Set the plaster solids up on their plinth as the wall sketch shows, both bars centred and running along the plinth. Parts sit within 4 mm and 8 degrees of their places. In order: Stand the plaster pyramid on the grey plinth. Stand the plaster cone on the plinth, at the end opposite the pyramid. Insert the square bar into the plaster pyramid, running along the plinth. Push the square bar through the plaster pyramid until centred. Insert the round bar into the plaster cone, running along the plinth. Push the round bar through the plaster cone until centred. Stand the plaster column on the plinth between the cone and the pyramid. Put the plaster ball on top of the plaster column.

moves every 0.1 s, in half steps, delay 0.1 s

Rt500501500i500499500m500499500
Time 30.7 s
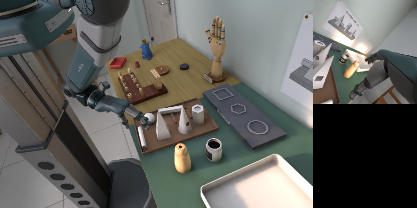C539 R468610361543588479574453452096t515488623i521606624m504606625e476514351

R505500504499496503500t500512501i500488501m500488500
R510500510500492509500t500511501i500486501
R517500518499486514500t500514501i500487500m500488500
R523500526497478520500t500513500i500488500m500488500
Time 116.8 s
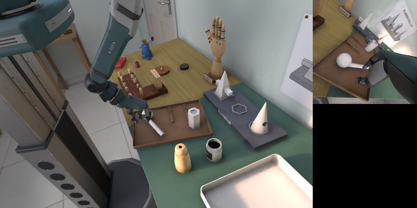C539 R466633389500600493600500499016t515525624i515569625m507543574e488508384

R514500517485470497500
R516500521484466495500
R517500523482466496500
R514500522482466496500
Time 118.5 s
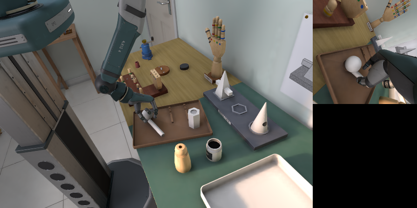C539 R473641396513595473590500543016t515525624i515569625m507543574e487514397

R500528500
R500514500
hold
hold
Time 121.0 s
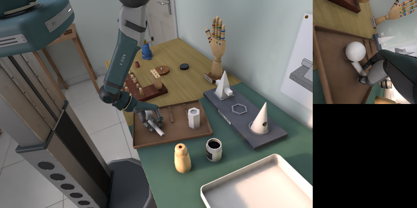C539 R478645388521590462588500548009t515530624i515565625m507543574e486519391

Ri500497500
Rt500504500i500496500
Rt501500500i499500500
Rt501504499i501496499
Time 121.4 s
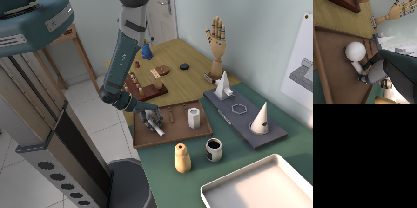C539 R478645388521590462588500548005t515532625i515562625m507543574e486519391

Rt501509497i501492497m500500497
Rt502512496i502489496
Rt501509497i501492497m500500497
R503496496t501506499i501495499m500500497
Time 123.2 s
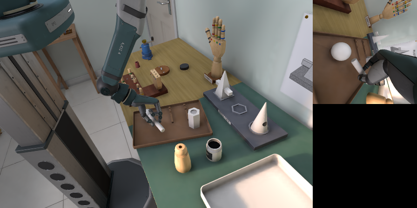C539 R481634386520590461589500546004t515533624i515562625m507544566e489505388

R583460510505502502500t500504499
R597462511505502502500
R602464513505502502500
R602466513505502502500m500501501
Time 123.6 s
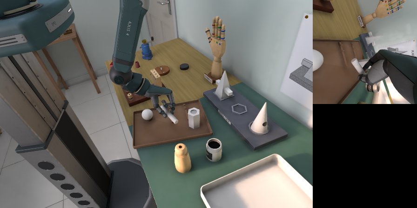C539 R499626388518592464589500545004t515533624i515562625m507544566e490489391

R604468512505502502500
R605468514506504503500
R605468514506504503500i501495499
R605468514505504502500t500506499i501494499m499500499
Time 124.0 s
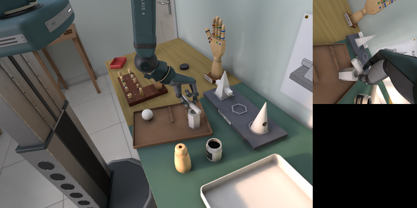C539 R521619391515593468590500543005t515533624i515562625m507544567e488479392

R605470514505504502500t500507498i501493498m500500498
R603470515505504502500t501508498i501492498m500500497
R605472514505504502500t501507498i501493498
R605482514505504502500t501508498i501493498m500501498
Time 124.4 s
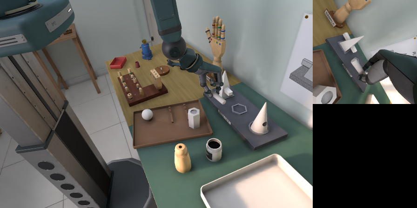C539 R543613394513595471592500540004t515533624i516561625m507544564e488477394

R602498513505504502500i501492498
R584530512505504502500t501509497i502491497
R559560509t501510497
R531586506502502499500
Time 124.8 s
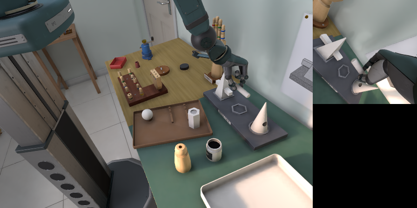C539 R563616396510596474593500537004t515534624i516561625m507545563e490489395

R509596504
R499588503
R496570502
R496552502
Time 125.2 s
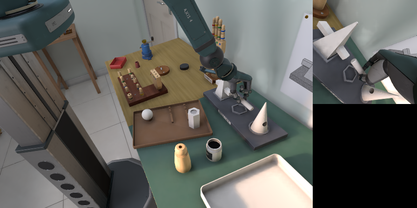C539 R566634397510596475593500537004t515534624i516561625m507545563e488509395

R496538502t501508498i500492498
R498522501t501505499i500495499
R498508501500500500500t501504499i500496499m500499501
Rm500499502
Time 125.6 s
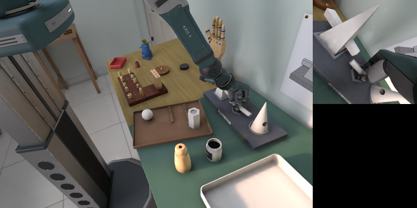C539 R565640397510596475593500537005t515533624i516562625m507545563e487514395

Rt501506499i501495499
Rt500503499i500497499
Rt500501500i500499500m500500499
Rt500499500i500501500
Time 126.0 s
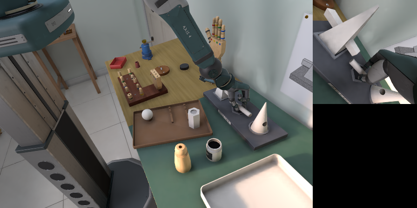C539 R565640397510596475593500537005t515533624i515562625m507544565e487514395

Rt500497500i500503500
Rt500496500i500504500
hold
R500500500t501496500m500500504
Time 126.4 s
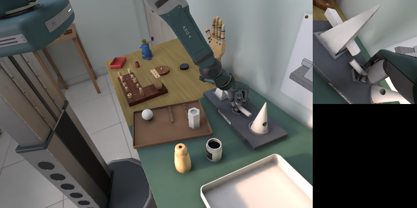C539 R565640397510596475593500537010t515530624i515566625m507544564e487514395

Rm500499506
hold
R498502501497496499500t500497500
R496502502495494498500
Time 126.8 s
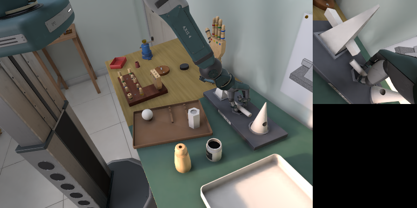C539 R565640397511596474593500538011t515528624i515567625m507543569e487514395

R496502502495494498500t500497500
R497502504496494500500t500496501
R496502502497496499500
Rt500495501
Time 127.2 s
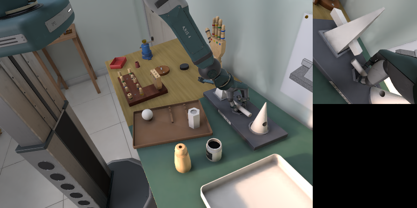C539 R565641398513595472591500542011t515528624i515567625m507543569e487514395

hold
hold
Rt500502501i500496500m499500505
hold
Rt500503500i500495500
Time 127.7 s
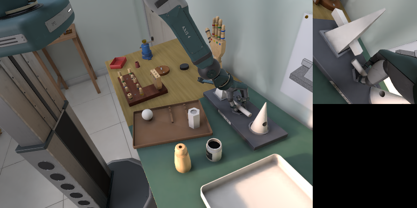C539 R565641398513595472591500542008t515530624i516564625m506543573e487514395

R502500499t500504500i500495500
Rt500504500i500495500
Rt500499500i500499500
Rt501504498i501495498m500500499
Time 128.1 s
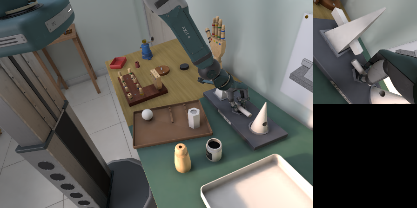C539 R565641398513595472591500542005t515532625i515561626m506543574e487514395

Rt501508497i502491497m500500497
Rt501511497i501490497
Rm500500497
R499490498t501511497i501491497m500500497
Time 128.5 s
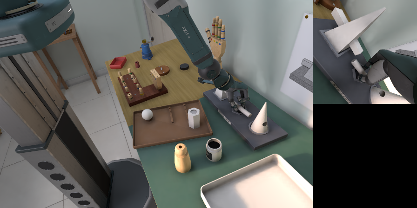C539 R565641398513595472591500542004t516533624i516560625m506543571e487514395

R500476496502502499500m500500497
R502468487502504499500m500500497
R505474475503508496500
R505482472504508495500m500500497
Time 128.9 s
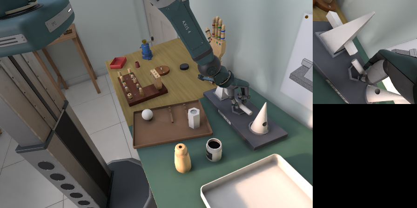C539 R565635395513595473592498539004t516533624i516560625m506544568e488509394

R504488478503508496500
R502492487m500500497
R499498494
Rt500510497m500501498
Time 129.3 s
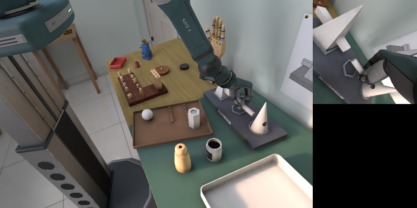C539 R566634392514595473593496536004t516533624i516560625m506544565e489507392

hold
hold
hold
R500500500501500497500
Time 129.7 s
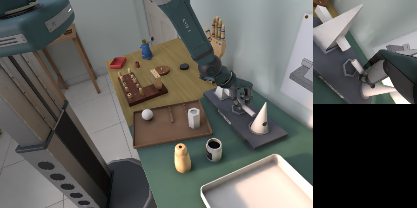C539 R566634392514595473593496536004t515533624i516560625m506545564e489507392

R502500499
R501500497501502497500
R503500496
R501502497501500497500
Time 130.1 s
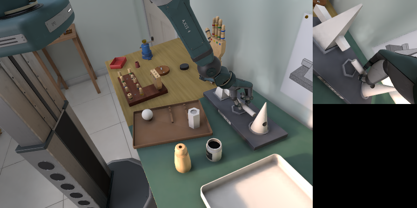C539 R566634391516595474594494535004t515533624i516560625m506545564e489508392

R501502497
R501500497501500497500
R504500495
R504500491500500500500
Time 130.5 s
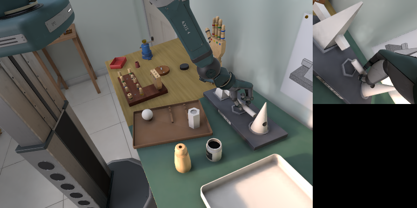C539 R567634391517595473594493534004t515533624i516560625m506545564e489509392

R505500488499500503500
R505500488
R505500488498500501500
hold
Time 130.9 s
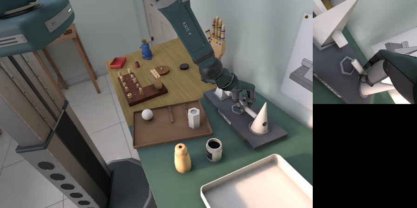C539 R568634388516595472594494534004t515533624i516560625m506545564e488509391

hold
hold
R503500496500502504500
R504500491501502506500
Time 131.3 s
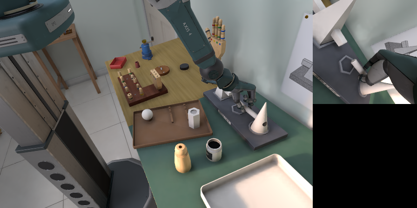C539 R568634388515595472594495534004t515533624i516560625m506545564e488509390

R507500487499502507500
R507500483498500505500
R507500480497500504500
R508500482497500504500
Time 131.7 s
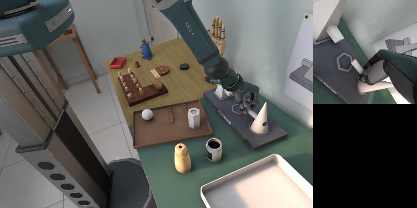C539 R569634384511595471594499533004t515533624i516560625m506545564e488511389

R505500488
hold
hold
hold
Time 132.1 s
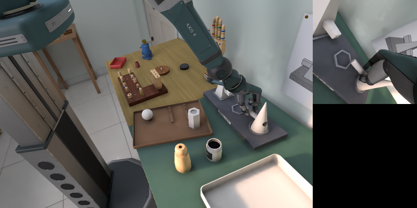C539 R570634383510595471594501533004t515533624i516560625m506545564e488511388

Rt501505499i501495499
Rt501500500i500499500
R500500500t500498500i500502500
Rt500496500i500504500
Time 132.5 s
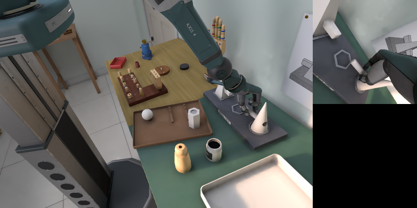C539 R570634383510595471594501533006t515531624i516561626m506545564e488511388

Rt500494500i500507500m500500502
Ri499507500m500498504
Ri499504500m500498505
Rm500498505
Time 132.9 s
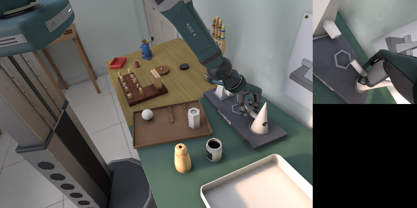C539 R570635383510595471594501533014t515526624i515568625m506543567e488511388

R497498511m500499504
R488498529500496500500m500500502
R480496547500492500500m500500502
R476494561500490500500
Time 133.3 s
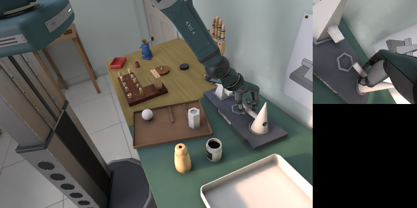C539 R568634388511595471593501536015t515525624i515568625m506542571e489509391

R471494556500490500500m500500502
R466498539m500501502
R469500514500498500500
R476502493
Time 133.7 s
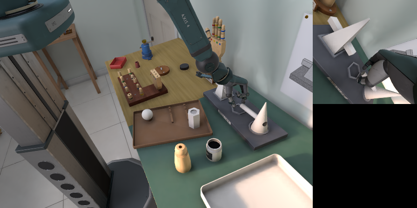C539 R561633397512595472591500541015t515525624i515568625m506542573e489504395

R485502481501504502500m500501501
R499500478501504502500
R507498476500504500500
R509500475500504500500
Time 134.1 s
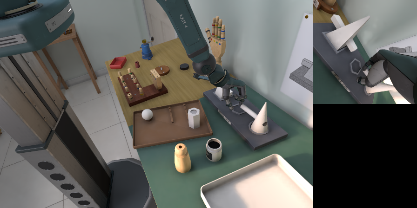C539 R560633392511595472592501538015t515525624i515568625m506543574e489503393

R509500475500504500500
R509500475500504500500
R511498474500504500500
R511498474500504500500
